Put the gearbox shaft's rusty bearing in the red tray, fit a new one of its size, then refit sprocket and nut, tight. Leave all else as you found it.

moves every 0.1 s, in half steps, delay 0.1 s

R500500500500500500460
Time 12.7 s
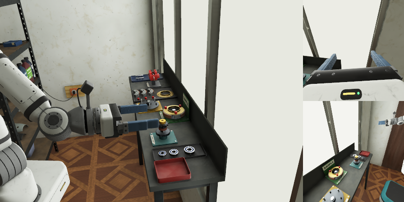C525 R498576396597507524525486404110e370524419

R501502509498500501460
R503506522498498504460
R504514548494494509460
R509524572489490515460
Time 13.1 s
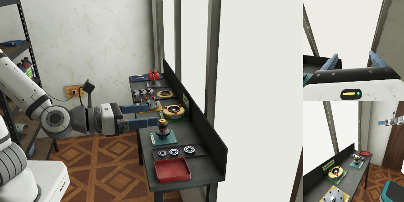C525 R498577399597509525526485404095e369524419

R511532592482488520460
R511536604480486524468
R508538606479484526500
R507538602478484528500
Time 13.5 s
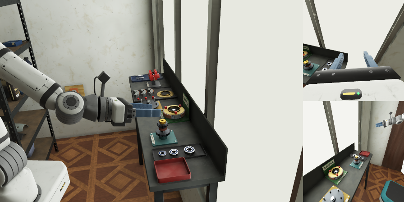C525 R500584421591528531538478410055e366525419

R508538596478484528500
R509534594478484528500
R507534588479482529500
R505532581481484528500
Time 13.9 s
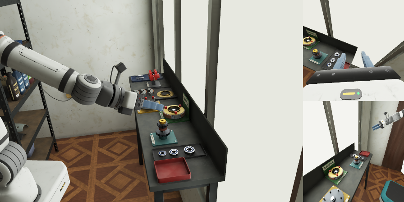C525 R502591440580550535552473419050e370524417

R505532577479484526500
R505532577479484526500
R502532577479484526500
R502534577478484528500
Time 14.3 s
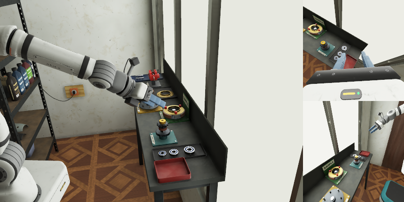C525 R503598455565568534565473429050e379524418

R503534578478484528500
R505536577478484528500
R505536577478484528500
R503536578478484528500
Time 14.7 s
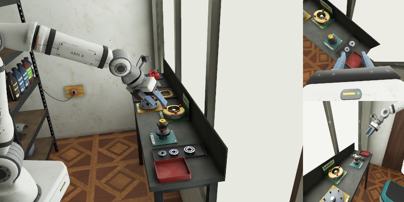C525 R503605471547584528577476441050e393526424

R503536581478484528500
R504538583479484529500
R505540584479484529500
R504544587478484528500
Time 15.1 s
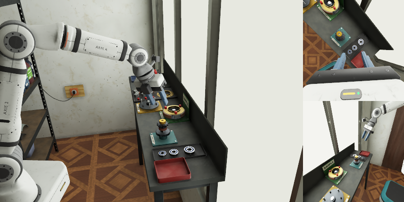C525 R504612487527595518587484454050e408532435

R504548590478484528500
R505554591479484526500
R506560586481484525500
R505566577485486520500
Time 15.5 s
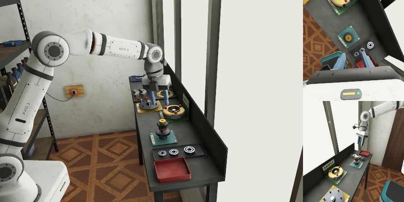C525 R505621503510599507593493464050e421541447

R503562561489490515500
R501550536494496509500
R501534516
hold
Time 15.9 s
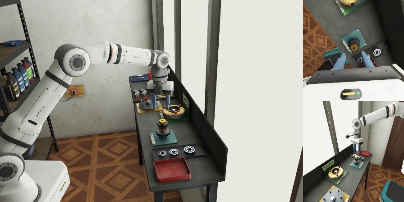C525 R505633514500600500595500469050e432555460

R500504500
hold
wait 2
R502510499
R503524498
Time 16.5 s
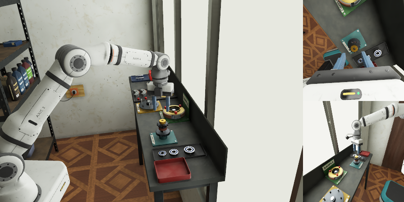C525 R505634514500600500595500469050e432555460

R503544498
R503556498
R502556499
R500548500
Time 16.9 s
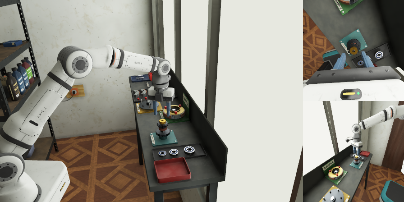C525 R506642513500600500595500469050e434557461

R500536500
R499526498
R500512500
hold
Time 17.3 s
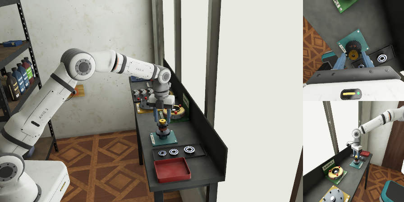C525 R506650513500600500595500469050e435559462

hold
R500500500500500500460
R500500500500500500460
R500500500500500500460
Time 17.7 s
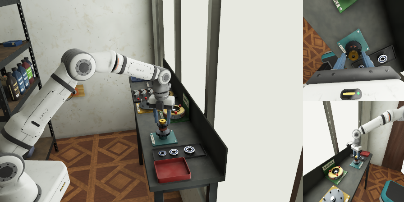C525 R506650513500600500595500469042e435559462

R500500500500500500460
R500500500500500500467
hold
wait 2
R500500500500454500500
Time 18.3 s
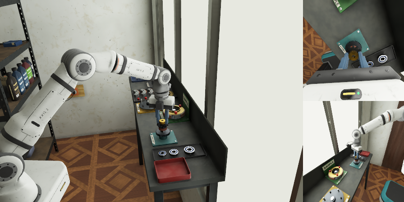C525 R506650513500600500595500469030e435559462

R500498500500406500500
R500498500500380500500
R500498500500378500500
R500498500500376500500
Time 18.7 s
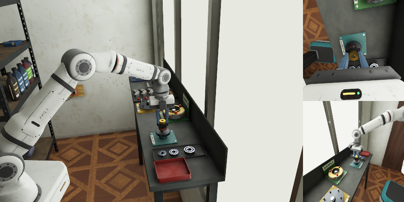C525 R506650513500600500596500528029e435559462

R500498500500378500500
R500498500500378500500
R500498500500378500500
R500498500500378500500
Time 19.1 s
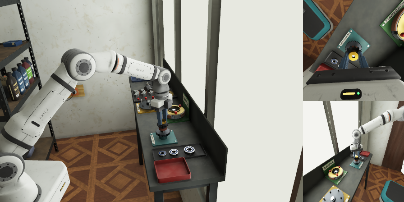C525 R506650513500600500552500586029e435559462

R500498500500378500500
R500498500500378500500
R500498500500378500500
R500498500500380500500
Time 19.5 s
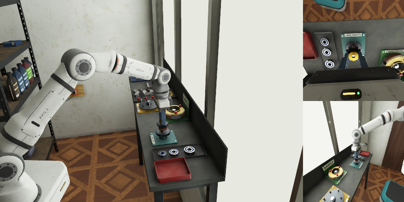C525 R506650513500600500461500592029e435559462

R500498500500380500500
R500498500500378500500
R500498500500378500500
R502498499500378500500
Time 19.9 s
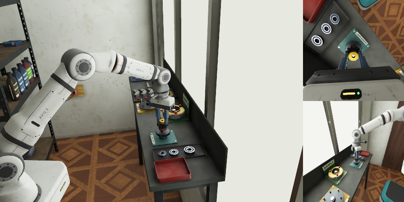C525 R506650513500600500406500533029e435559462

R502496499500378500500
R502496499500378500500
R502496499500378500500
R502496499500378500500
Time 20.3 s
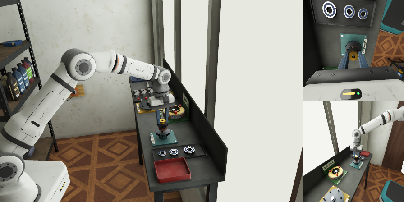C525 R506650513500600500408500461029e435559462

R502496499500378500500
R502496499500378500500
R502496499500378500500
R502496499500380500500
